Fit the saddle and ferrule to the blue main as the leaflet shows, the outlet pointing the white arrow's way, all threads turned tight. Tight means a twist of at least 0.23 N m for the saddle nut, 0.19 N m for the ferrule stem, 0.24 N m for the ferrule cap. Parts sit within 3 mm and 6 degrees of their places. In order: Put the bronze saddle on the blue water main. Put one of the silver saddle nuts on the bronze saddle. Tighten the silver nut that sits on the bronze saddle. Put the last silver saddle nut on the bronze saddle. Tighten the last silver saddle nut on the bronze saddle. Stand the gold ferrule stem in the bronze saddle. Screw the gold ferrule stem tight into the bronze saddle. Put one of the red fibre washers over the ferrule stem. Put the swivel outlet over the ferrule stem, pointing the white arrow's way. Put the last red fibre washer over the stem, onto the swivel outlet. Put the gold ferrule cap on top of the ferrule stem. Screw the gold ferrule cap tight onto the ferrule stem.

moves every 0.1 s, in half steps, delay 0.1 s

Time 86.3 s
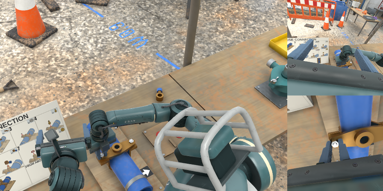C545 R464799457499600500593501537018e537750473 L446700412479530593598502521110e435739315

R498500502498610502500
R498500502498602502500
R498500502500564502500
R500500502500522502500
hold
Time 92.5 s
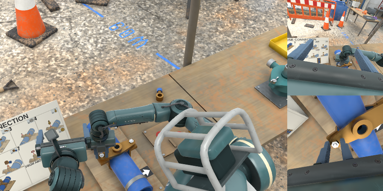C545 R464799457499600499593501536027e538750473 L446700412479530593598502521110e435739315

R500500500502398500500
R500500500500398500500
R500500500500398500500
R500500500502398500500
R500500500502400500500
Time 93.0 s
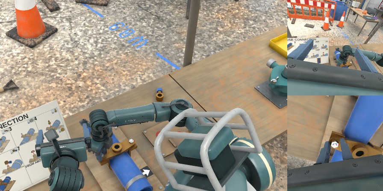C545 R464799457499600499523501597027e538750473 L446700413479530593598502521110e435739315

R500500498500400500500
R500500500500400500500
R500500500502398500500
R500500500502398500500
R500500500500404500500
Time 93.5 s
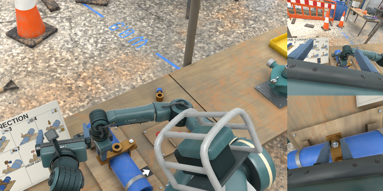C545 R464799457499600499434500575027e538749473 L446700413479530593598502521110e435739315

R500500500500436500500
R500500500500478500473
R500500500500534500500
R500500500500584500500
R498500500500604500500
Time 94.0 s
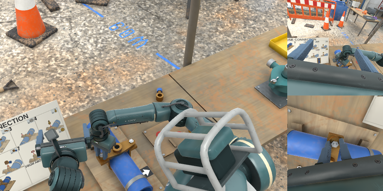C545 R464799457499600499422500562018e538749473 L446700412479530593598502521110e435739315

R498500502498606500500
R498500502498606500500
R498500502500606500500e502504500
R498500502500606500500
R498500502498608500500
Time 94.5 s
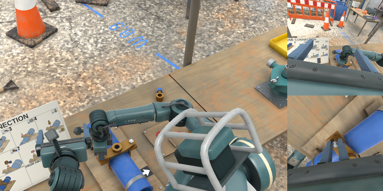C545 R464799457499600499511501599016e538750473 L446700412479530593598502521110e435739315

R498500502498608502500
R498500502498608502500
R498500502498606502500
R498500502498602502500
R498500502498582502500
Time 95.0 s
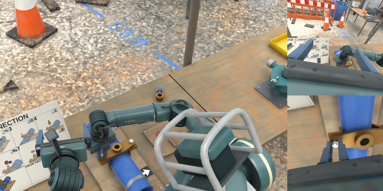C545 R464799457499600500590501543016e537749473 L446700412479530593598502521110e435739315

R498500502498558502500
R498500502498536502500
R498500502500522502500
hold
hold
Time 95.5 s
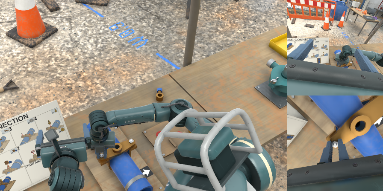C545 R464799457499600500600501502016e537749473 L446700412479530593598502521110e435739315

R498500502500500502500
hold
R498500502500494502511
R498500502500464500500
R500500500500430500500
R500500498500414500500
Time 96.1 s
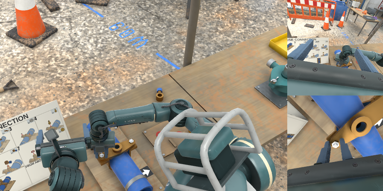C545 R463799457499600499598501521027e537749473 L446700413479530593598502521110e435739315

R500500500500412500500
R500500500502412500500
R500500500502418502500
R500500500500446500500
R500500500500480500473
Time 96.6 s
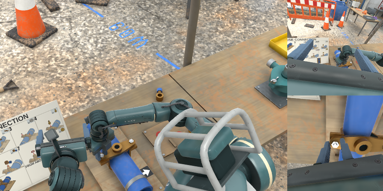C545 R463799457498600500554501584027e538749473 L446700412479530593598502521110e435739315

R500500500500534500500
R500500500498582500500
R500500500498602500500e500506500
R500500500498602500500
R500500500498582502500
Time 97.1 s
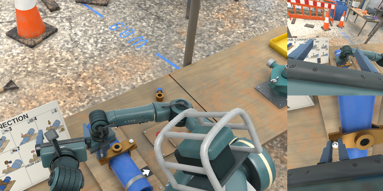C545 R464799457499600500590501543016e537750473 L446700412479530593598502521110e435739315

R500500500500556502500
R500500500500536500500
R500500500500524500500
hold
hold
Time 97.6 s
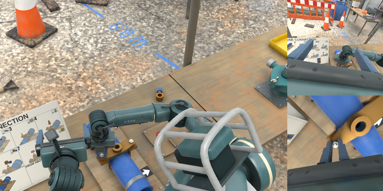C545 R464799457499600500600501504016e537750473 L446700412479530593598502521110e435739315

hold
R498500500500504502514
hold
R500500500
hold
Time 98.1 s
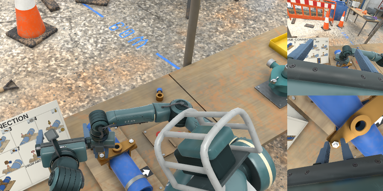C545 R463799457499600500600501502030e538750473 L446700412479530593598502521110e435739315

R500494500
R500482500
R502466500
R504450502
R515452511500496500500
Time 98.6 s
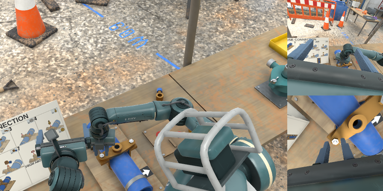C545 R464792458499600500600501502030e538746473 L446700412479530593598502521110e435739315

R530470526500490500500
R551486544498482498500
R568490559498476498500
R581494568500472500517
R587498574500470500500
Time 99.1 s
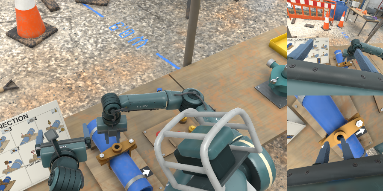C545 R479787471498600499598502520034e553745485 L446700412480530593598502521110e435739315

R590504576500470498500
R590510576500470498500
R589516574500470498500
R589520574500470498500
R587524574500470498500
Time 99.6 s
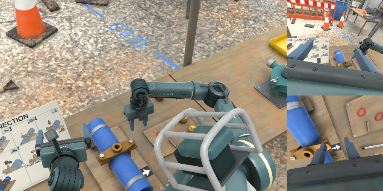C545 R504790491499600499588501548047e578748496 L446700412480530593598502521110e435739315

R588528576500468498500
R587528574500468500500
R587526572500470500500
R589526574502470498500
R587526574502470498500
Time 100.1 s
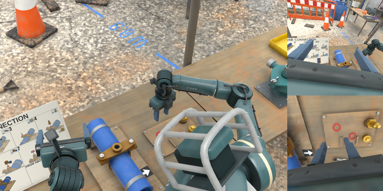C545 R528798512500600499570501571047e602753498 L446700412480530593598502521110e435739315

R587526574500470500500
R583524570500470500500
R573524561500474498500
R556522548500480498500
R536524531500486500500
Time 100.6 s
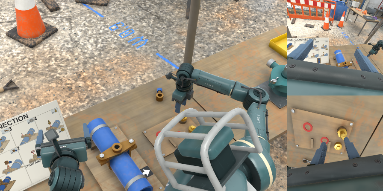C545 R549804529500600499550501586047e615755495 L446700412479530593598502521110e435739315

R519526515
R506520506502498500500
hold
hold
hold
R500510498
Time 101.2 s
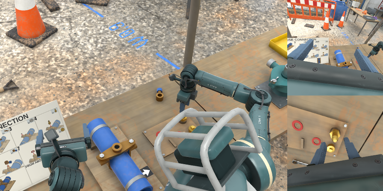C545 R552808532500600499548501588047e617757494 L446700412479530593598502521110e435739315

R498524498500498500500
R500540500
R500550500500498500500
R500554500
R500552500502498500500
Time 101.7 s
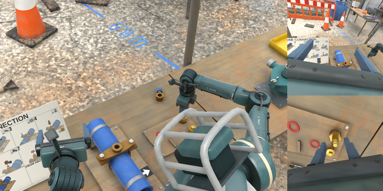C545 R552818531500600499546501589047e617761494 L446700412479530593598502521110e435739315

R500542500
R500528500
R500514500
hold
hold
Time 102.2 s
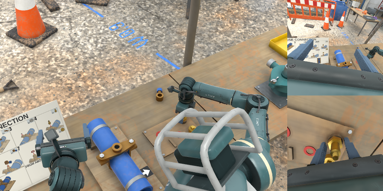C545 R552826531500600500546500589047e617763494 L446700412479530593598502521110e435739315

R500500498500500500460
R500500498500500500460
R500500500500500500460
R500500500500500500465
hold
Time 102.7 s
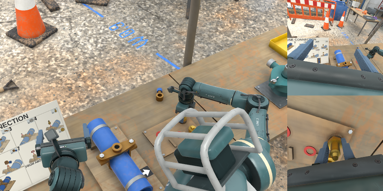C545 R552826531500600500546500589032e617763494 L446700412479530593598502521110e435739315

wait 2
R500490500
R500474500
R498452500
R496438498
R483440487
